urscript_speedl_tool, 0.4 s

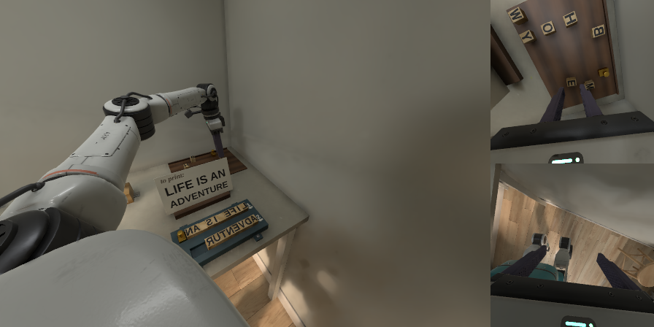R 272 226 -76, 0 100 0, 70 0 -71, 128. L -116 375 655, 10 99 4, -35 0 94, 39. Base. Head 45 34. Camera 452, 0 56 83, 100 0 0

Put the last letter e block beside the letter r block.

speedl(in_tool([0.000, 0.000, 0.000, 0.00, 0.00, 0.00]), a=5) # right
rq_move(0) # right
speedl(in_tool([0.008, -0.001, 0.088, 0.00, 0.00, -0.01]), a=5) # left
rq_move(178) # left
set_base([0.000, 0.000, 0.000])
set_head([0.00, 0.00])
